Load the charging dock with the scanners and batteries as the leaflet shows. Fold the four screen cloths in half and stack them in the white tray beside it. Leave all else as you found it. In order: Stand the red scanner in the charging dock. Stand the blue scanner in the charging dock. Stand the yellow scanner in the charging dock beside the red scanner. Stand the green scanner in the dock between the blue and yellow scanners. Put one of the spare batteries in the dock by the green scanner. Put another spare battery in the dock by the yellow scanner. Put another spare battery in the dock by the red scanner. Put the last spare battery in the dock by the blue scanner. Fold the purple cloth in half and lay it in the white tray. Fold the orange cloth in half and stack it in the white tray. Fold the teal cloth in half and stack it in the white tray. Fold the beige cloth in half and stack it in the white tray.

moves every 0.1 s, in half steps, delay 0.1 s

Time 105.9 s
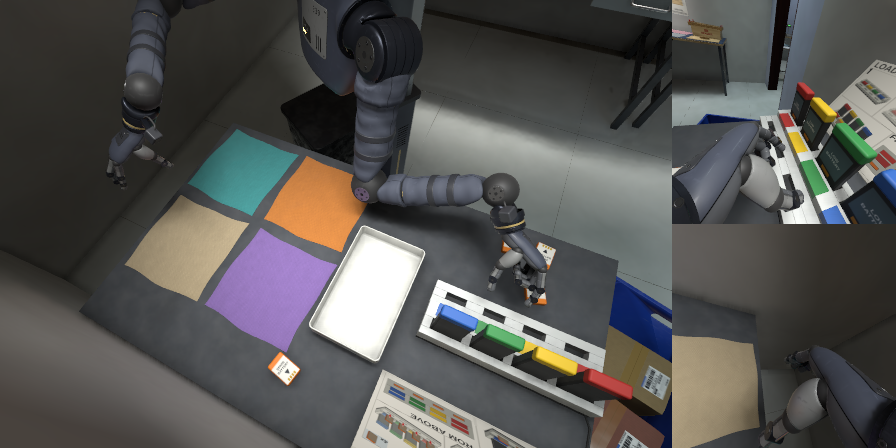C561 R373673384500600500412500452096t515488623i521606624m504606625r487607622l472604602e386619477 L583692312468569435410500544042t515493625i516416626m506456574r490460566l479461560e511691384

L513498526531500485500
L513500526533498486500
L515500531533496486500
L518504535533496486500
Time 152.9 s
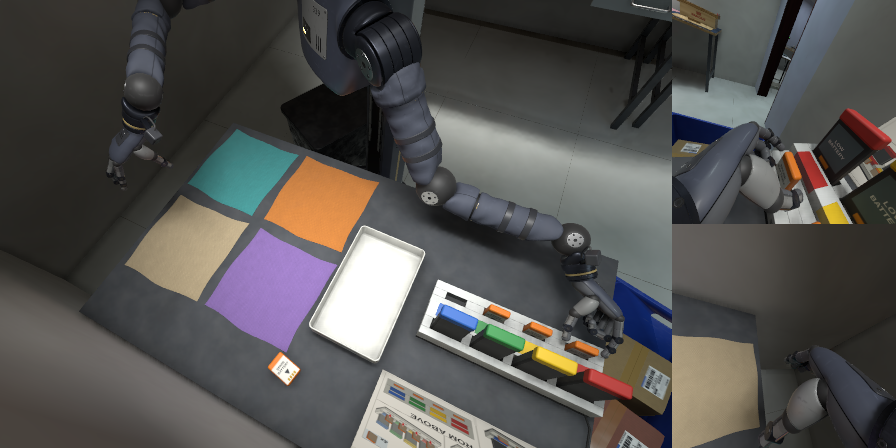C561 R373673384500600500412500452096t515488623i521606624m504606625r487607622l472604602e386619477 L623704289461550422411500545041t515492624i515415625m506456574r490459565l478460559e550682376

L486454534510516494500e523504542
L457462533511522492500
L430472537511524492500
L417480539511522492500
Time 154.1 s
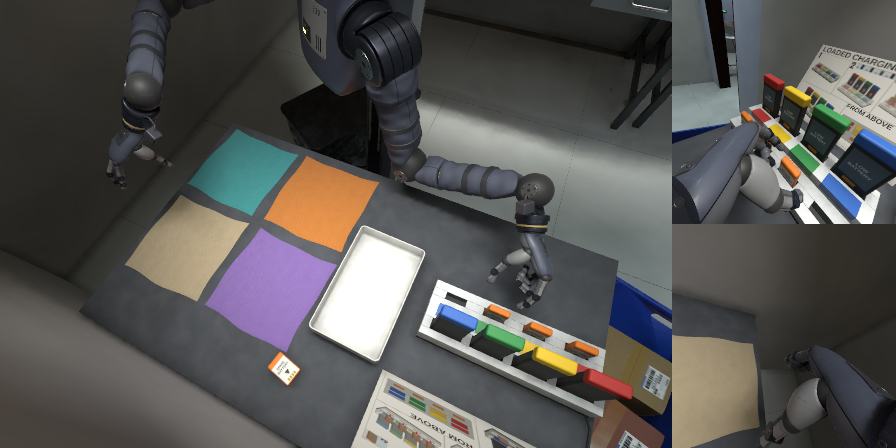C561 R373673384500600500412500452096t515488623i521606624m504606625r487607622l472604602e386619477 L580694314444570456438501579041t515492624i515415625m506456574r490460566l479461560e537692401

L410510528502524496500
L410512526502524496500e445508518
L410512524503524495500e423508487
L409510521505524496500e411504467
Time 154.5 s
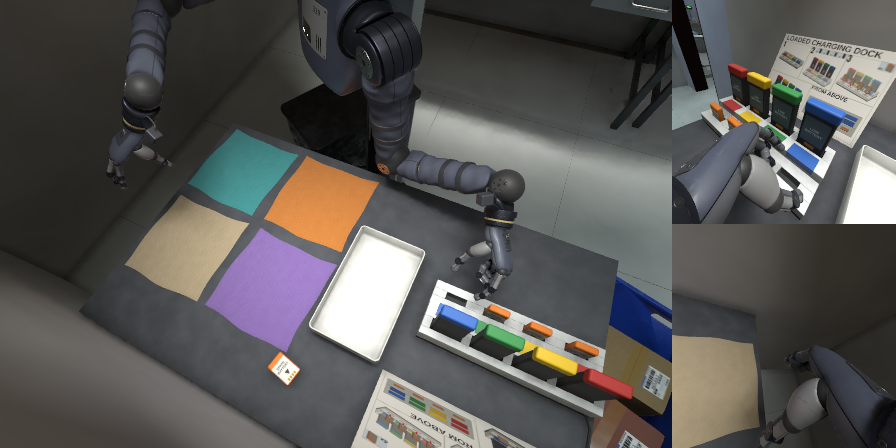C561 R373673384500600500412500452096t515488623i521606624m504606625r487607622l472604602e386619477 L561696321440573466452502588041t515492624i515415625m506456574r490460566l479461560e527694408

L406510517505526496500e409498462
L409508512504530493500e414490458
L412506507504530489500e425488462
L422500496503526481500e452492492
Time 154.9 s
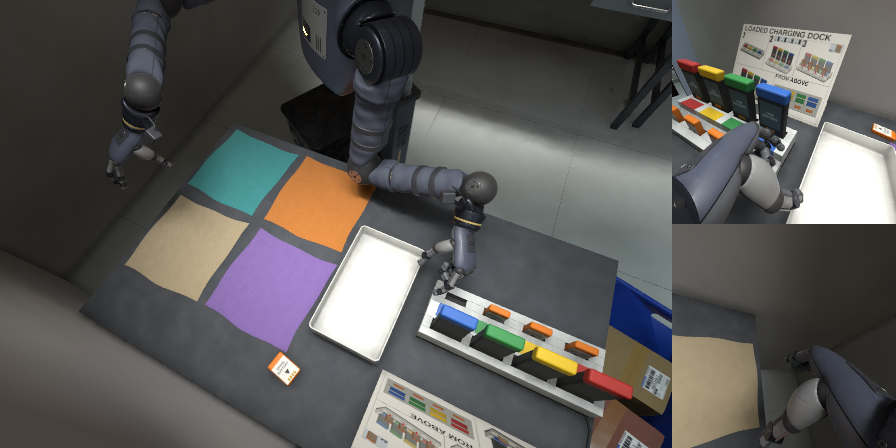C561 R372673384500600500412500452096t515488623i521606624m504606625r487607622l472604602e386619477 L541698325439577480470501595041t515492624i515415625m506456574r490460566l479461560e508694400

L432496486503522474500e473496512
L437494473501518469500
L436496463501516469500
L435494453501516469500
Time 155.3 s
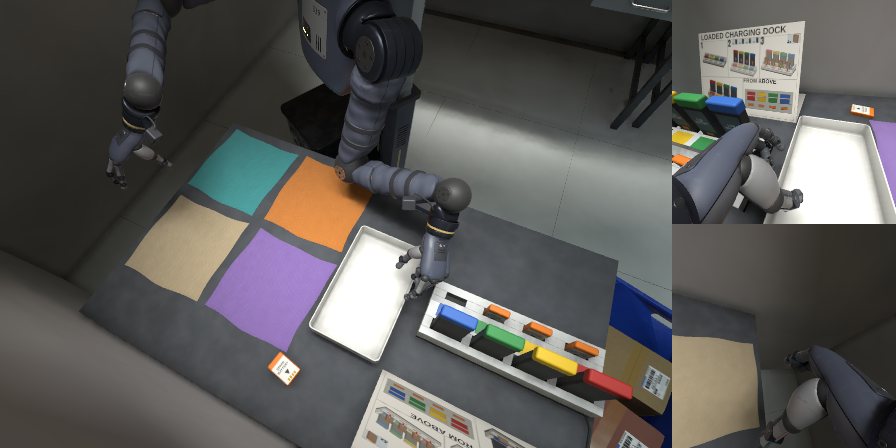C561 R373673384500600500412500452096t515488623i521606624m504606625r487607622l472604602e386619477 L527698321453588490486503599041t515492624i515415625m506456574r490460566l479461560e500692401

L434494446501518469500e498498487
L434494441500518470500e523504487
L435494440500516470500e545508484
L433494439498516470500e556508472
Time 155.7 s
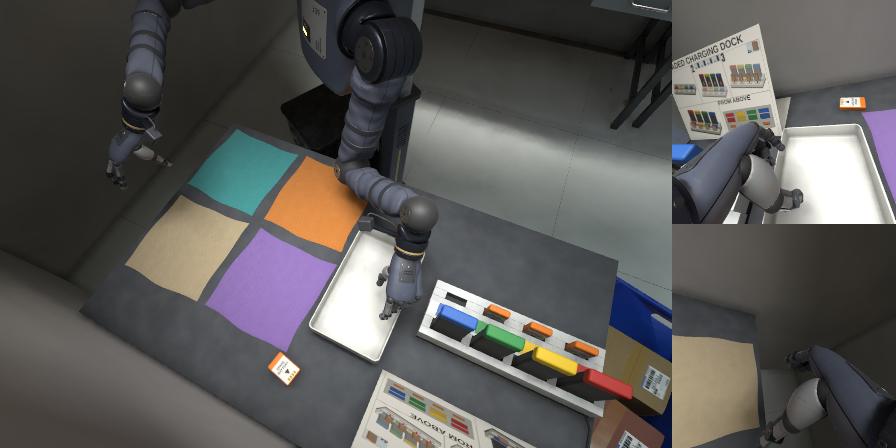C561 R372673384500600500412500452096t515488623i521606624m504606625r487607622l472604602e386619477 L513697310474596496500504600041t515492624i515415625m506456574r490460566l479461560e500692398

L432496440498516470500e537502457
L430498444500516470500e507494449
L429496446500518470500e507488445
L428496452498518470500e529488443
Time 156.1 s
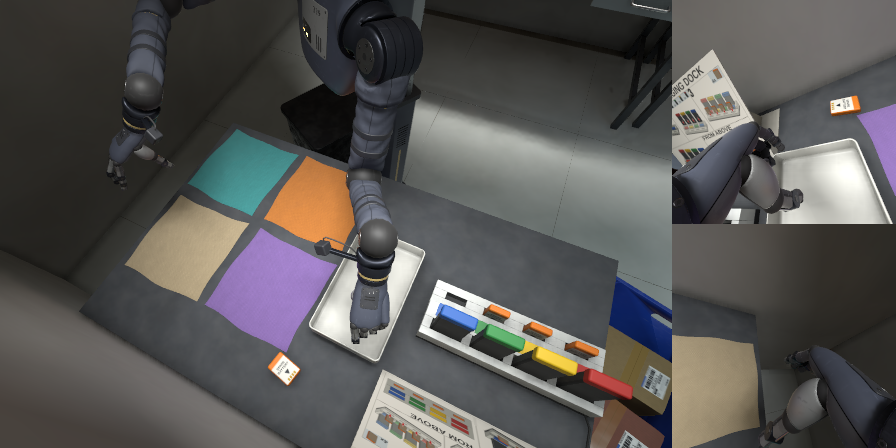C561 R373673384500600500412500452096t515488623i521606624m504606625r487607622l472604602e386619477 L500697297496600498512502599041t515492624i515415625m506456574r490460566l479461560e507692390

L431500460497518471500e540488444
L430504469494522474500e523490458
L429508475490524476500
L426512478488526480500
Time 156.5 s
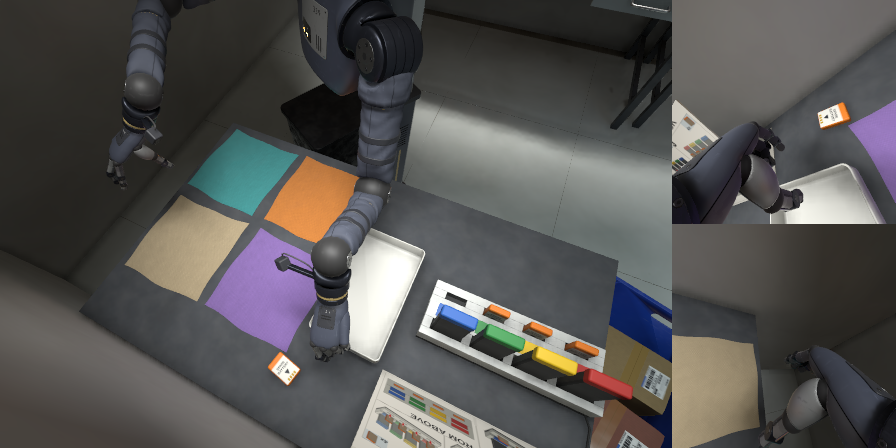C561 R373673384500600500412500452096t515488623i521606624m504606625r487607622l472604602e386619477 L485697289517598494528501596041t515492624i515415625m506456574r490460566l479461560e512690378

L422516480490526481500
L423520483491526479500
L424526486489526478500
L421528486488526480500
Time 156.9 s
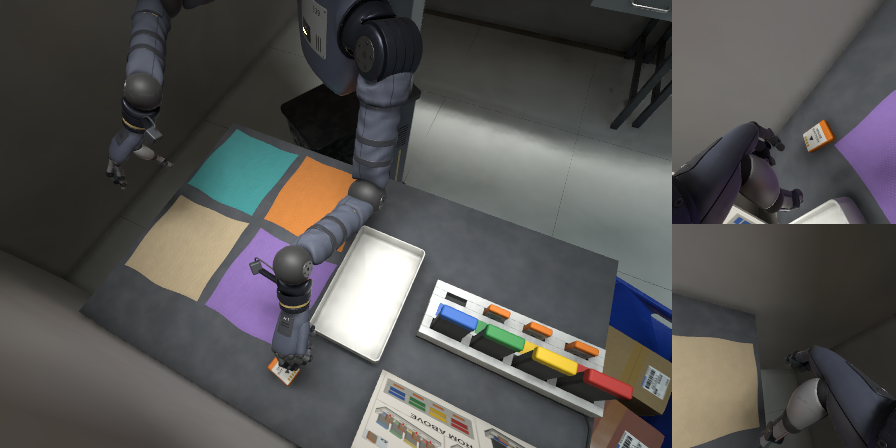C561 R373673384500600500412500452096t515488623i521606624m504606625r487607622l472604602e386619477 L469701284530594483546501589041t515492624i515415625m506456574r490460566l479461560e509688374

L423528490490526481500
L438522493491522484500
L456516497492514489500
L479508497497508496500
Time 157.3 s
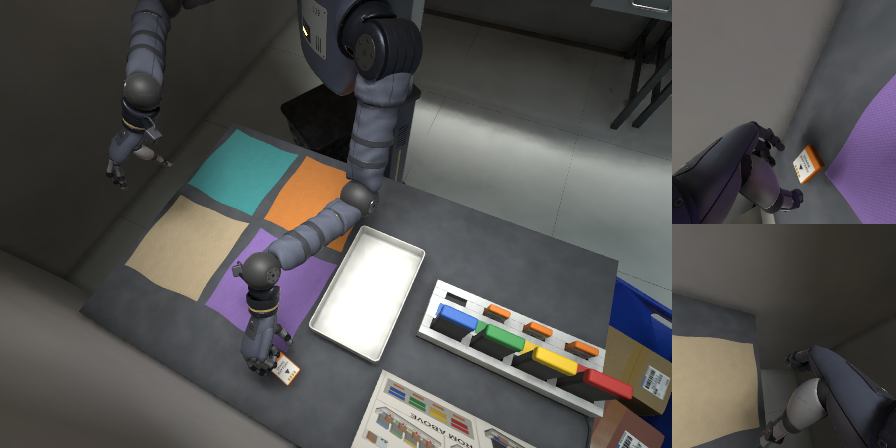C561 R372673384500600500412500452096t515488623i521606624m504606625r487607622l472604602e386619477 L455706282539587471560500580041t515492624i515415625m506456574r490460566l479461560e504685371

hold
hold
hold
L500510500
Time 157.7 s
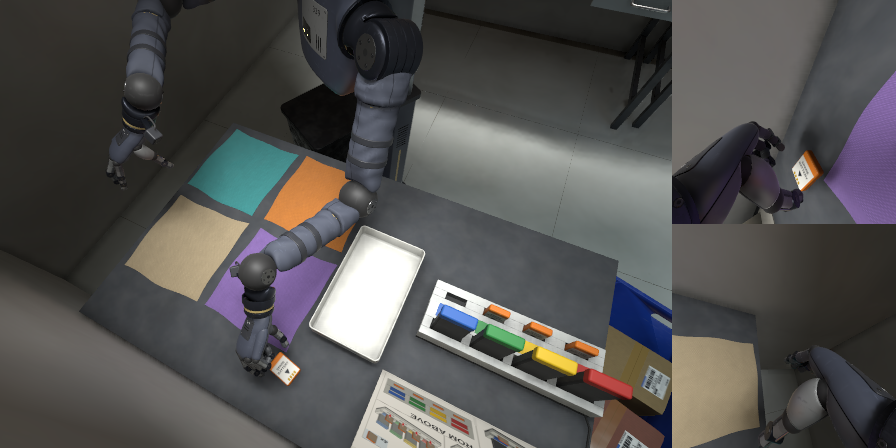C561 R373673384500600500412500452096t515488623i521606624m504606625r487607622l472604602e386619477 L454707282539587469562500579041t515492624i515415625m506456574r490460566l479461560e503685370

L501520498
L502528496
L501532494498498499500
L501536498
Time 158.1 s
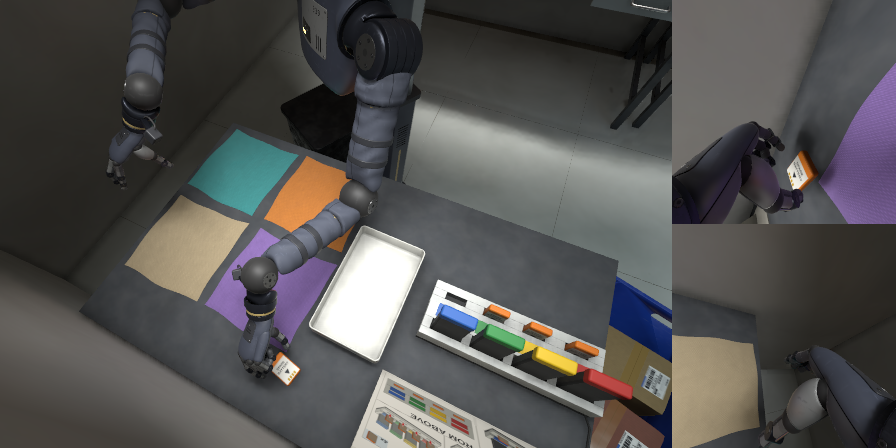C561 R373673384500600500412500452096t515488623i521606624m504606625r487607622l472604602e386619477 L454711281539587469562500579041t515492624i515415625m506456574r490460566l479461560e503685371

L500536500500500500500
L500528500
L500520500
hold
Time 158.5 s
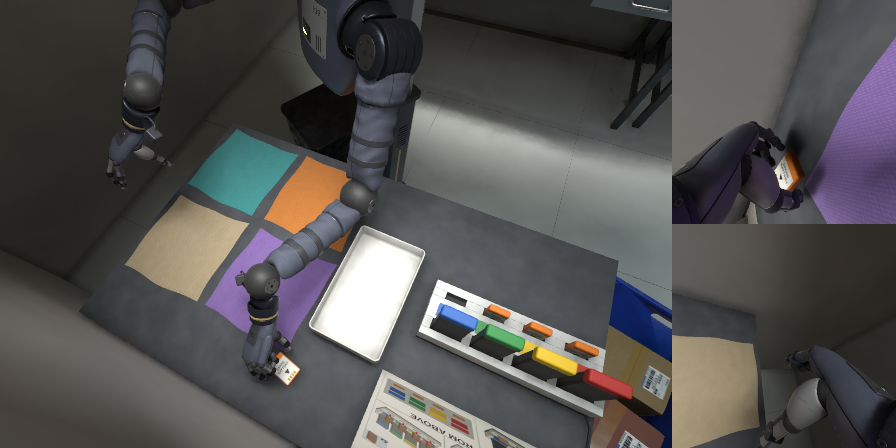C561 R373673384500600500412500452096t515488623i521606624m504606625r487607622l472604602e386619477 L454718281540587470561500579041t515492624i515415625m506456574r490460566l479461560e504686372

hold
hold
L502500501t500492500i500509500
Lt500498500i500503500
Lt500493500i500507500m500500498r500499498l500500499
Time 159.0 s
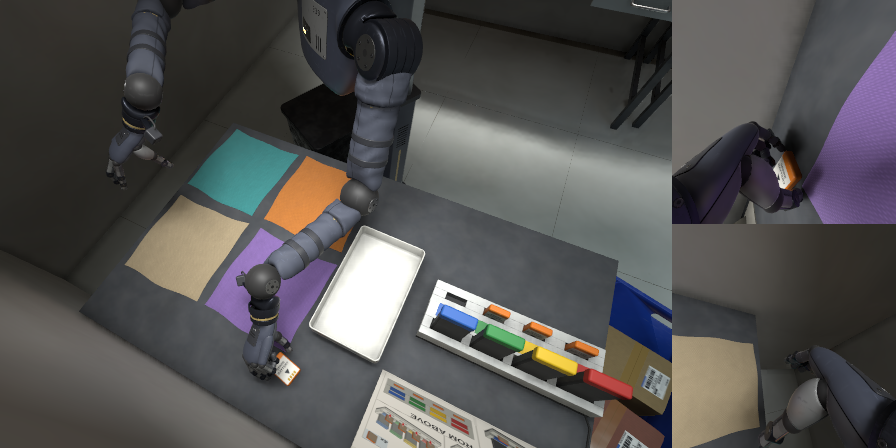C561 R373673384500600500412500452096t515488623i521606624m504606625r487607622l472604602e386619477 L454719281540587469561500579036t515489624i515419625m506456574r490460566l479461560e504686372

Lt500497500i500505500m499500500r500499500l500499500
Li500505500m500500501l500499500
Lt500497500i500504500m500500501r500500501l500500501
Lt500496500i500499500
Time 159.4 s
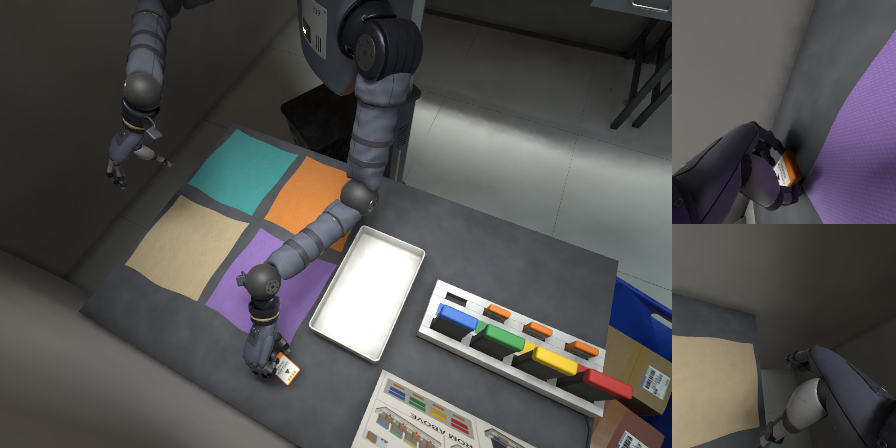C561 R373673384500600500412500452096t515488623i521606624m504606625r487607622l472604602e386619477 L454719281540587469561500579029t515484624i515424625m506456574r490459566l479460560e504686372

Lt500496500i500499500
Lt500498500i500503500l500500499
Lt501494499i501509499m500500498r500500498l500500498
Lt501490498i502513498m500500497r500500497l501500497
Lt501489498m500500497
Lt501488498i501512498m500500497r500500497l501499497
Lm500500497r500500497
Lm500500497l500500498
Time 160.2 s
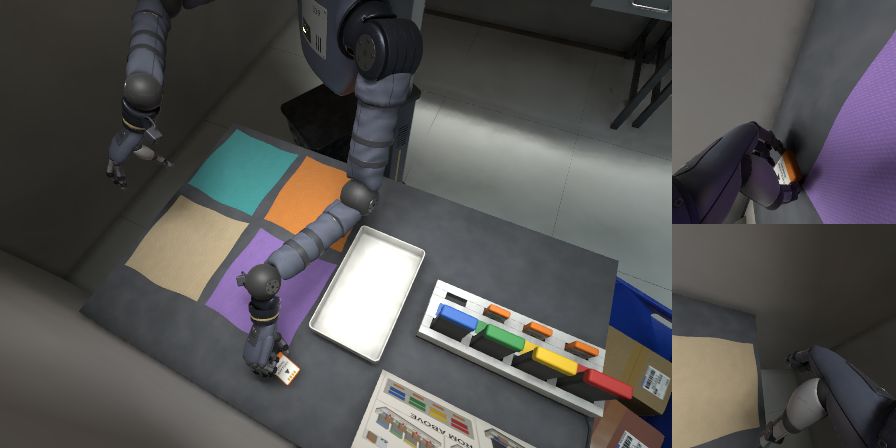C561 R373673384500600500412500452096t515488623i521606624m504606625r487607622l472604602e386619477 L454719281540587469561500579026t515482624i515426625m506456570r490459562l479460556e504686372

Lm500500497r500500497l500500498
hold
Lt501483497i502517497m500500497r500500497l500499498
Lt501481496i502519496m500500497l500499498
L500486500m500500497r499499498
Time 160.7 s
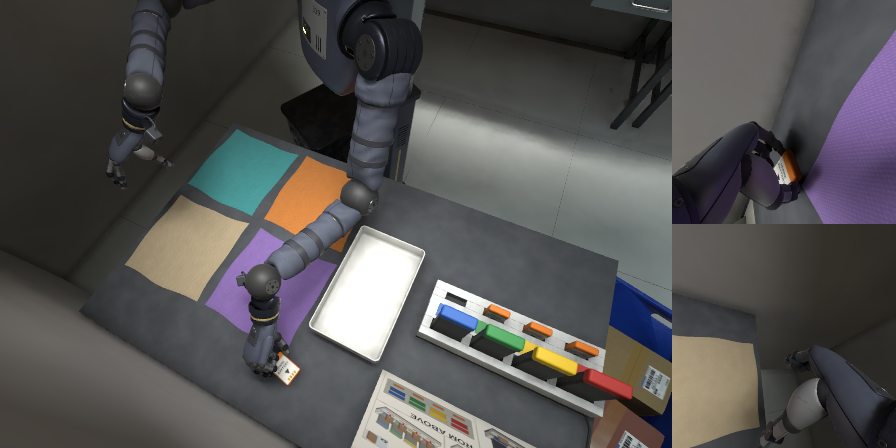C561 R373673384500600500412500452096t515488623i521606624m504606625r487607622l472604602e386619477 L454719281540587469561500579026t515482624i515426625m506456566r491460558l479460553e504686372

L500462500m500499498l500499498
L503444499502498505500t501481496m500499498
L507440499508494514500r500499499
L515446497514490521500
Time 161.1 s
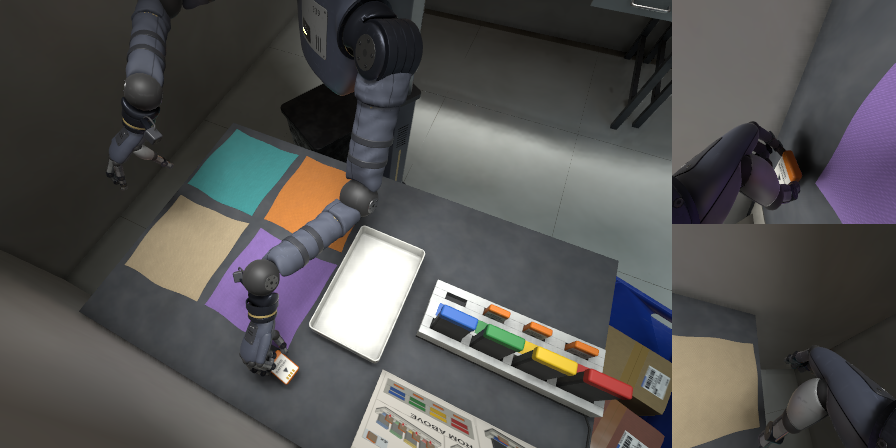C561 R373673384500600500412500452096t515488623i521606624m504606625r487607622l472604602e386619477 L454711281537588471560501580026t515482624i515426625m506455563r490459557l478459551e504685371

L525454496513488526500
L534462496515488526500r500499499
L542466498516488525500
L548468499516488525500
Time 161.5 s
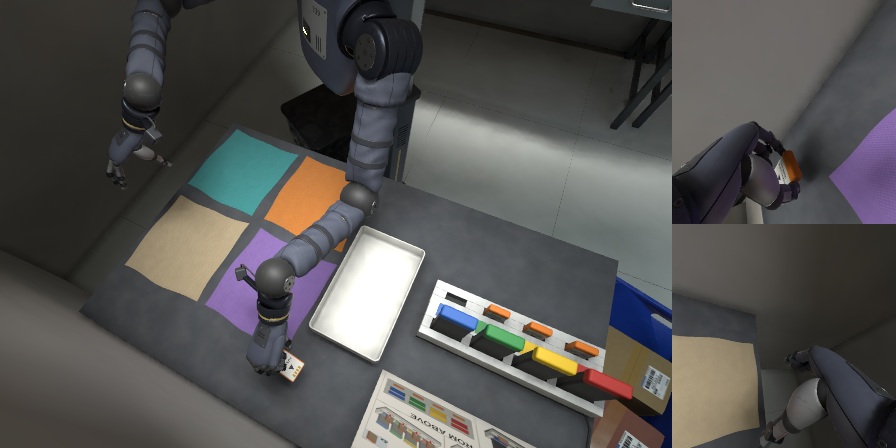C561 R373673384500600500412500452096t515488623i521606624m504606625r487607622l472604602e386619477 L459702280522596484553502585026t515482624i515426625m506455562r490458556l478458551e504685369

L553474499515488526500
L555478500515488526500
L555480500516486525500
L553482504514486524500
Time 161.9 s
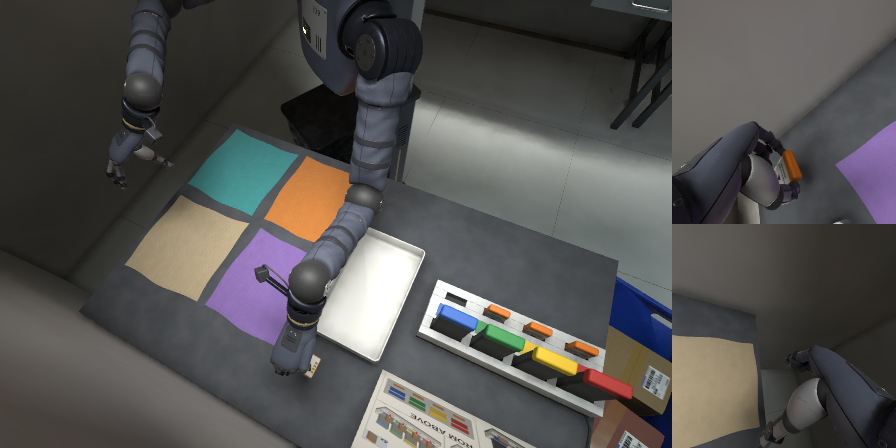C561 R373673384500600500412500452096t515488623i521606624m504606625r487607622l472604602e386619477 L470697281504600496545502589026t515482624i515426625m506455562r490457556l478458551e507685369

L552484505512486525500
L551488512509486525500
L549488518504482525500
L551490528503480524500
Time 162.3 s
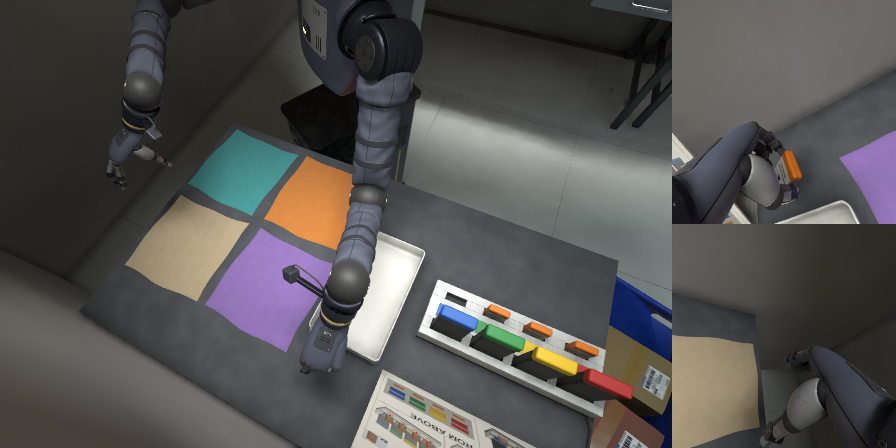C561 R373673384500600500412500452096t515488623i521606624m504606625r487607622l472604602e386619477 L480694283485599503535502594026t515481624i515426625m506455562r490457556l478458551e509686370

L553490536501478523500
L557490542501478523500
L559490546500480525500
L561492551500480525500
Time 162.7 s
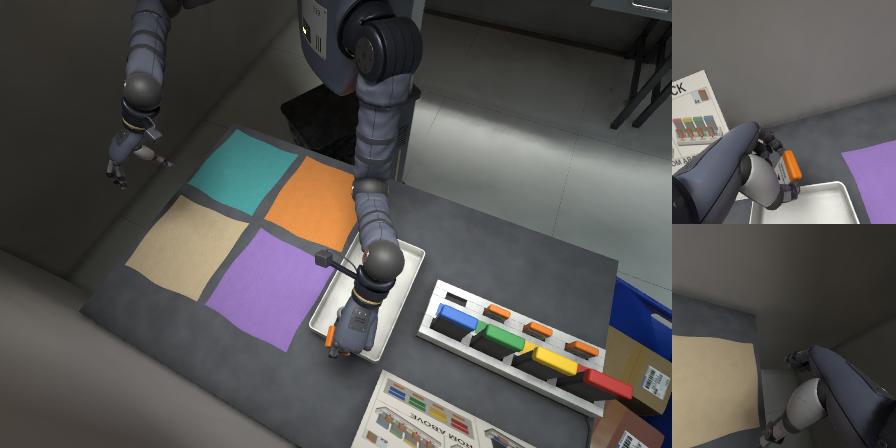C561 R373673384500600500412500452096t515488623i521606624m504606625r487607622l472604602e386619477 L491691290467594500519507598026t515481624i515426625m506455562r490457556l478458551e511690379

L562492554501478523500
L562492557501478523500e493512555
L563494559501480523500e493508555
L563496559501480523500e498506554
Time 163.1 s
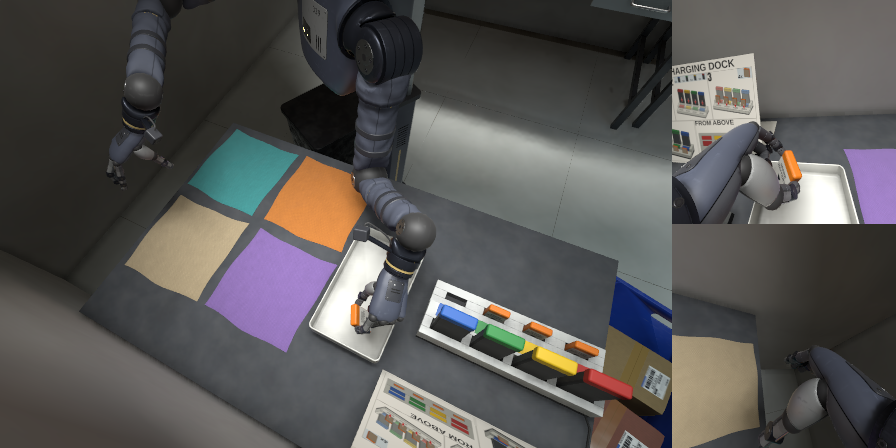C561 R373673384500600500412500452096t515488623i521606624m504606625r487607622l472604602e386619477 L504689302451587493501509600026t515481624i515426625m506455562r490457556l478458551e510693391

L562496557501480523500e512506557
L562496554500480525500e513506555
L561496551500478525500e498502542
L559498546500478525500e472498519
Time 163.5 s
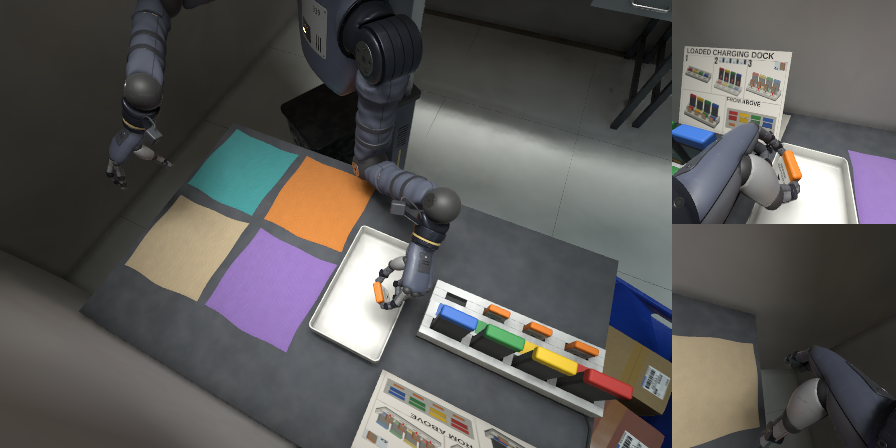C561 R373673384500600500412500452096t515488623i521606624m504606625r487607622l472604602e386619477 L517688313438577484484508598026t515481624i515426625m506455562r490457556l478458551e512694403

L556500540501480523500e454494493
L553500533501480523500e452492476
L550502525502480526500e462492470
L548502517500478521500e466490466
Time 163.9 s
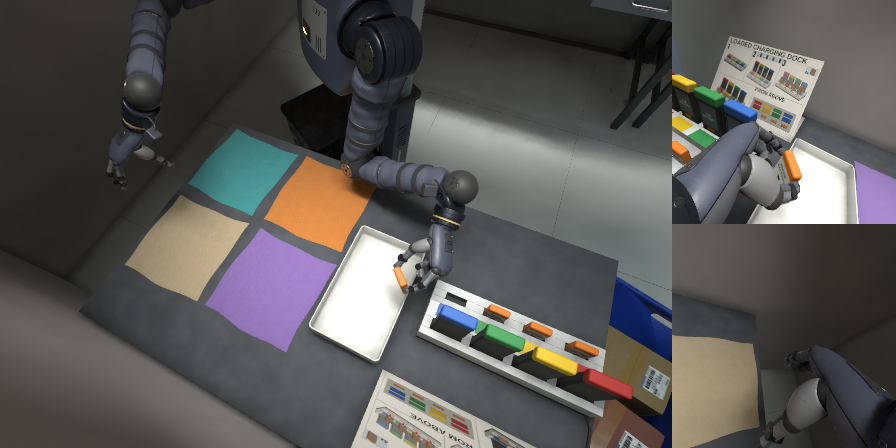C561 R372673384500600500412500452096t515488623i521606624m504606625r487607622l472604602e386619477 L528687321429565473468503595026t515481624i515426625m506455562r490457556l478458551e504693404

L547502510498474512500e463488464
L545502506499470506500e462486461
L546502503498468504500e464486458
L547504501499468502500e466482454
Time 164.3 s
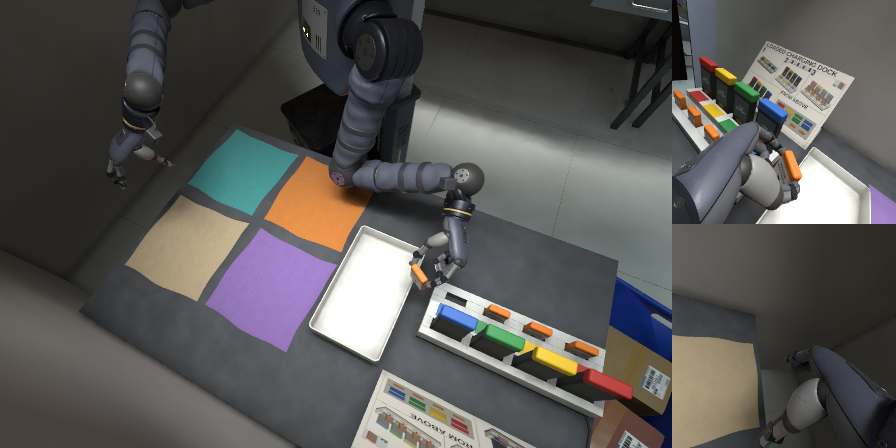C561 R373673384500600500412500452096t515488623i521606624m504606625r487607622l472604602e386619477 L538687323430558458449501586026t515481624i515426625m506455562r490457556l478458551e496691397

L551504498499468502500e473482458
L550506495498468504500e480486471
L549508495498468504500e484490480
L546510495499468502500e480488482
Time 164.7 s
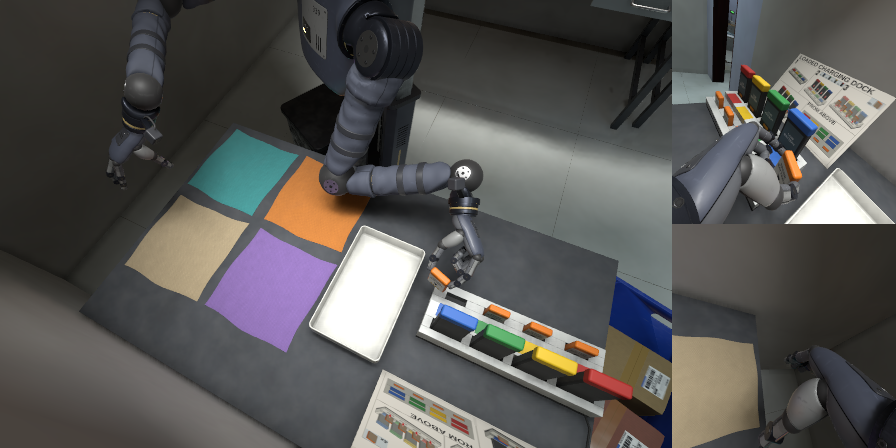C561 R373673384500600500412500452096t515488623i521606624m504606625r487607622l472604602e386619477 L550689321440555442430500572026t515481624i515426625m506455562r490457556l478458551e490688388

L541510495497468501500e477486480
L536516492496468503500
L531522489496468503500
L522530489496474503500
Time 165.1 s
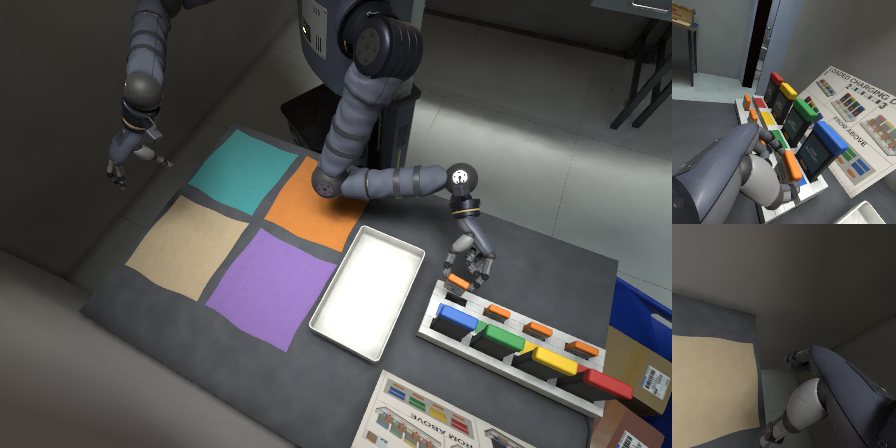C561 R373673384500600500412500452096t515488623i521606624m504606625r487607622l472604602e386619477 L559692319454553428416500554026t515481624i515426625m506455562r490457556l478458551e486685384

L511538492495484504500
L503532495496492503500
L502514496
hold
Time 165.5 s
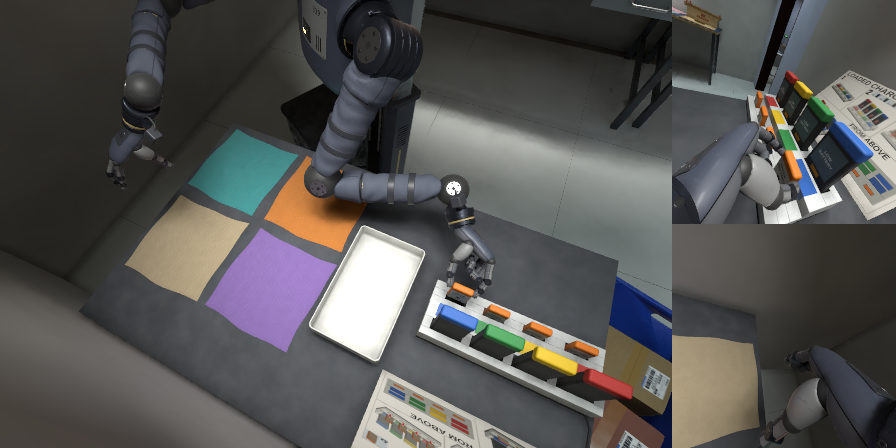C561 R373673384500600500412500452096t515488623i521606624m504606625r487607622l472604602e386619477 L561698317461550423410500545026t515481624i515426625m506455562r490457556l478458551e482683383

L500500500
hold
L500502500
L502506501498502499500
L502510501
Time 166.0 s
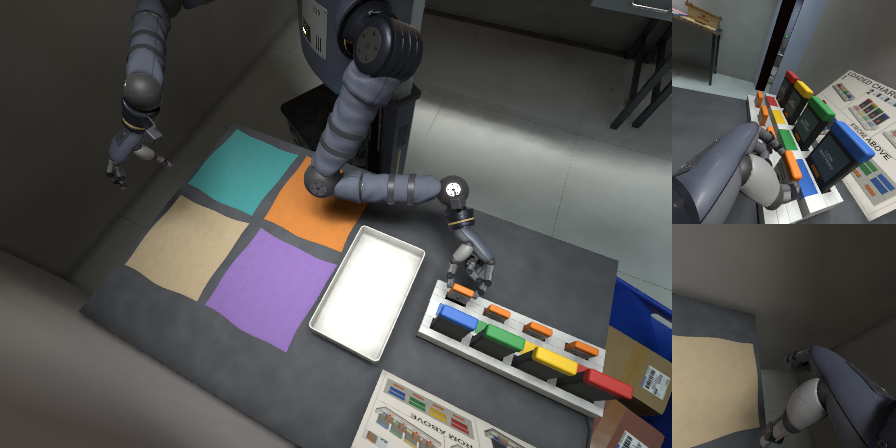C561 R373673384500600500412500452096t515488623i521606624m504606625r487607622l472604602e386619477 L561699317461550423411500545026t515481624i515426625m506455562r490457556l478458551e481683383

L502512501
L500512500
L500512500
L500508500
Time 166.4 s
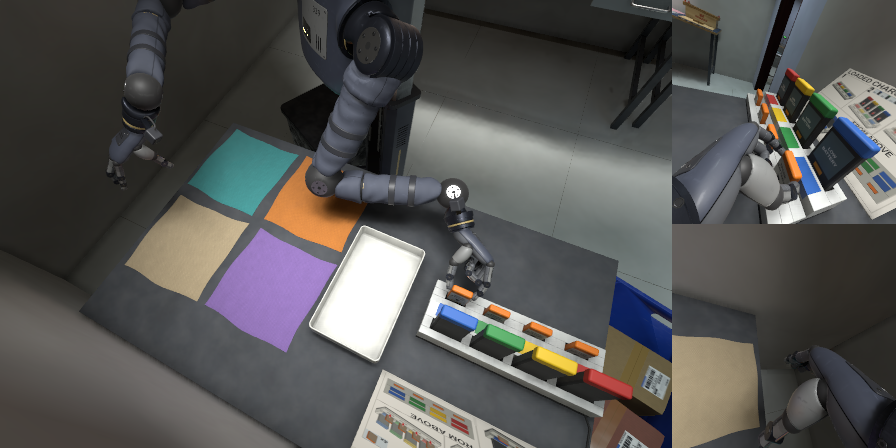C561 R373673384500600500412500452096t515488623i521606624m504606625r487607622l472604602e386619477 L561701317461550423411501545026t515481624i515426625m506455562r490457556l478458551e482683384

L502504501
hold
hold
hold
L499506502
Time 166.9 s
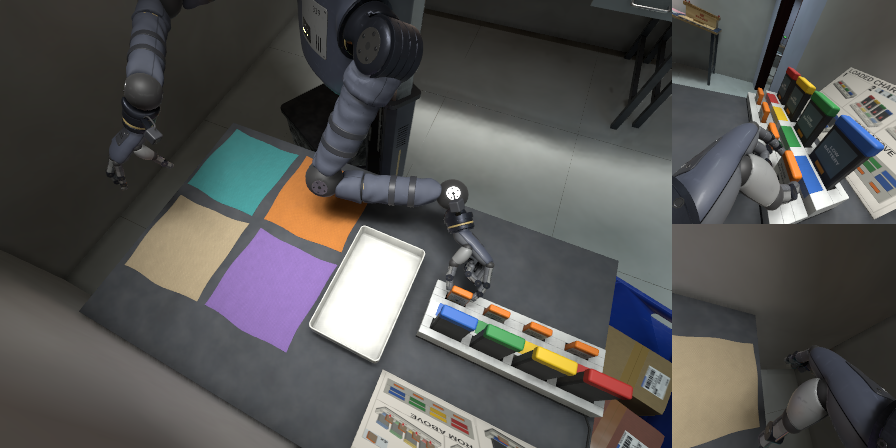C561 R373673384500600500412500452096t515488623i521606624m504606625r487607622l472604602e386619477 L562702317461550423411501545026t515481624i515426625m506455562r490457556l478458551e482683385

L499512502e497498496
L500516500
L501514498
L500514500e500498496
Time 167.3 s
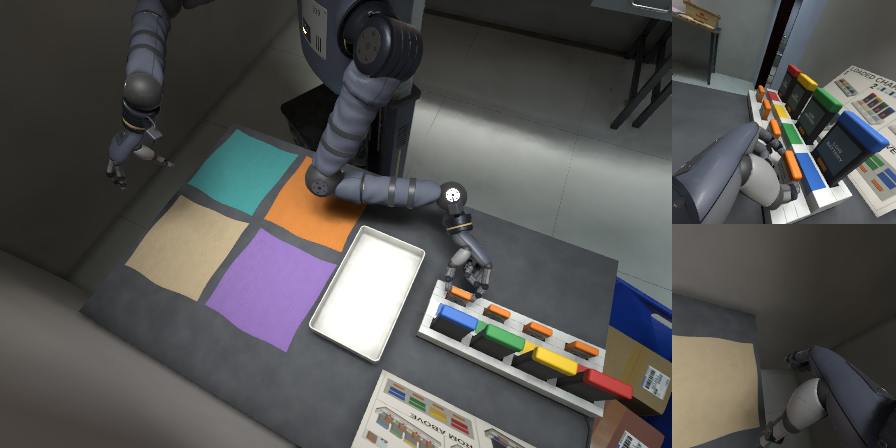C561 R373673384500600500412500452096t515488623i521606624m504606625r487607622l472604602e386619477 L562705317461550423411501545026t515481624i515426625m506455562r490457556l478458551e482683384

L499514502e498494487
hold
hold
L500502500
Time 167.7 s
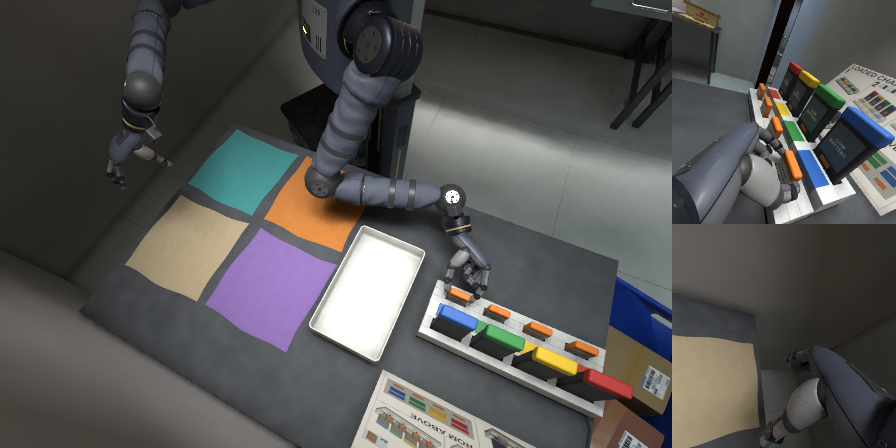C561 R373673384500600500412500452096t515488623i521606624m504606625r487607622l472604602e386619477 L562707317461550422411501545026t515481624i515426625m506455562r490457556l478458551e482683383

hold
Lt500486498i502515497
Lt500495499i501505499
Lt500501500i500499500
Lt500502500i500498500
Lt500503500i500497500
Lt500504500i500496500
Lt500508500i500492500m500501505r500500503l500500503
L500500500t500506500m500501506r500501504l500501503
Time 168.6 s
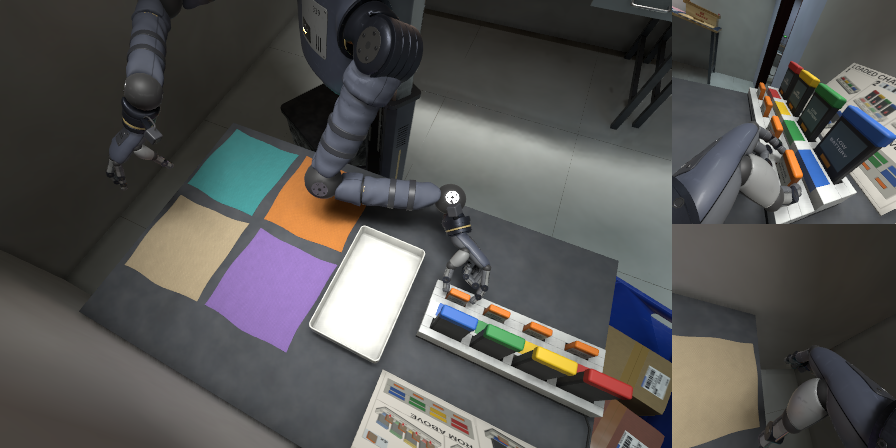C561 R373673384500600500412500452096t515488623i521606624m504606625r487607622l472604602e386619477 L562707317461550423411501545033t516486624i515421625m506455563r490457556l478458551e482683383

Lm500499507r500502507l501502506
Lm500500506r500501504l500501504
Lm500500505r500500504l500500503
Lm500501504r500500502l500500502
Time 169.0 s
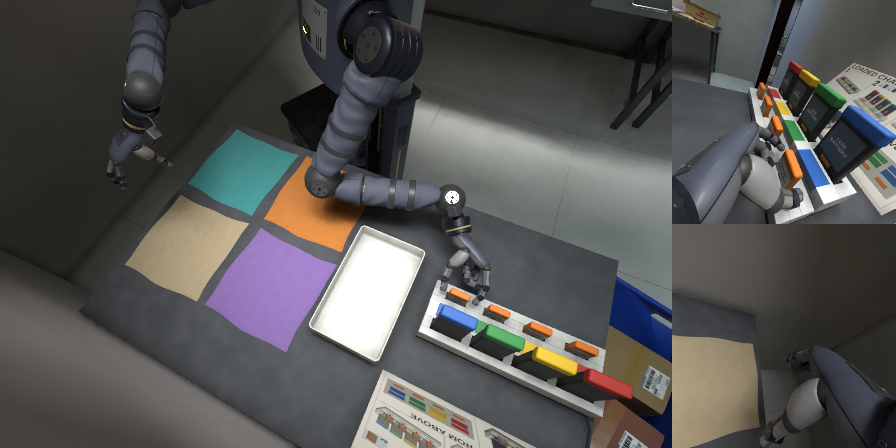C561 R373673384500600500412500452096t515488623i521606624m504606625r487607622l472604602e386619477 L562707317461550423411501545041t516491624i515416625m506456571r490459562l478460557e482683383

Lt499500500r500500502
Lr500500502
Lr500500502l500500501
R500498500 L500498500r500501501
R500490500e500490500 L500490500r500501501e501490498
R500474500e500474500 L500474500l501501501e501472498
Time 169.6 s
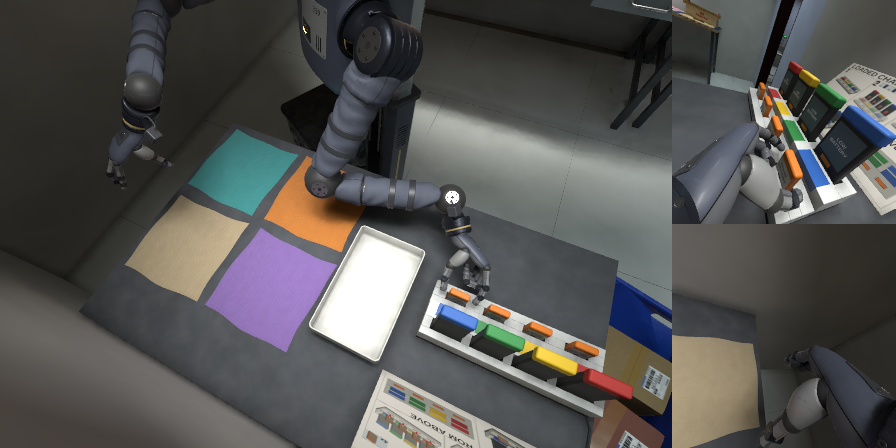C561 R373673384500600500412500452096t515488623i521606624m504606625r487607622l472604602e386619477 L562707317461550423411501545041t515491624i515416625m506456574r490459566l478460559e482683383

R500458500e500458500 L500458500e500458500
R502450501e500452500 L500450500e500454500
R502450501e500454500 L500452500e500456500
R500460500e500460500 L500460500e500458500
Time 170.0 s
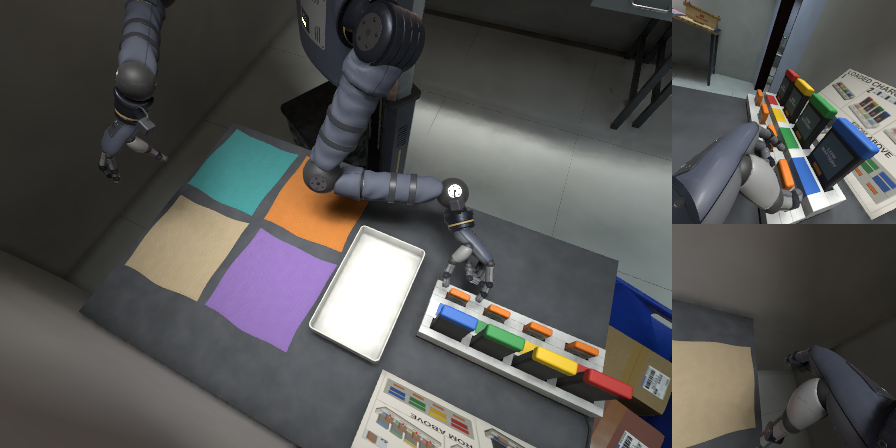C561 R373665384500600500412500452096t515488623i521606624m504606625r487607622l472604602e386612477 L562699317461550423411501545041t515491624i515416625m506456574r490460566l479461560e482675383

R500476500e500472500 L500474500e502468501
R500492500
hold
hold
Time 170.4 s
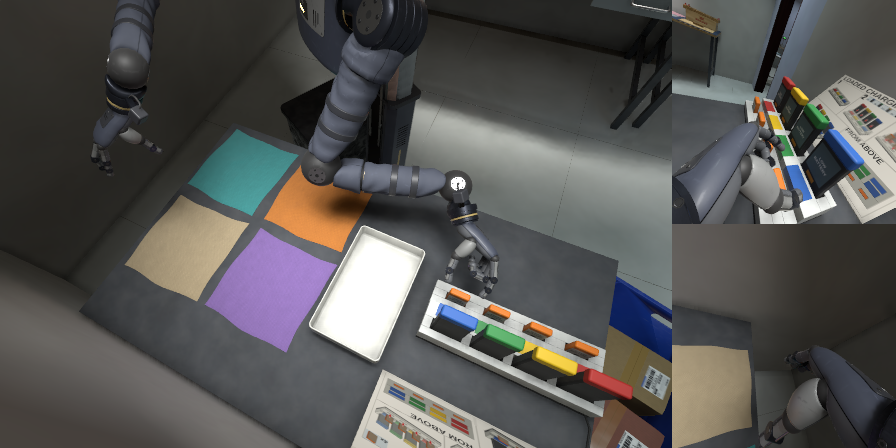C561 R373659384500600500412500452096t515488623i521606624m504606625r487607622l472604602e387606477 L562693317461550423411501545041t515491624i515416625m506456574r490460566l479461560e482668383

hold
hold
L484498505504514497500t500498500i500501500
L467496510506528494500t500493500i500507500m500500499r500500499l500500499e512510511
